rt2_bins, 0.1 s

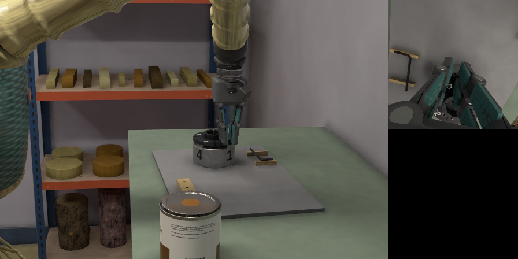R 676 21 97, 1 0 -100, -100 3 -1, 13. Base. Camera 300 -1291 517, 21 94 -29, 98 -21 2

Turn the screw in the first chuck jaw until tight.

0 132 129 128 129 130 168 226 128 128 128
